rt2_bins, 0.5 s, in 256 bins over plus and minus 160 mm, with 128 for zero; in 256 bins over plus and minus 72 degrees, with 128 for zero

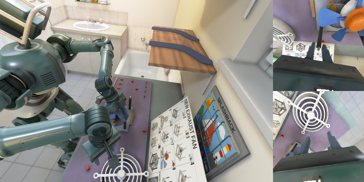R 513 -345 179, -1 0 -100, -58 -82 0, 58. L 541 -127 123, 51 -14 -85, 25 97 -1, 23. Base. Camera 622 -532 675, -6 75 -66, 99 15 7

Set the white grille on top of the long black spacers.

0 160 120 93 128 128 128 143 123 177 163 131 137 131 201 128 128 128
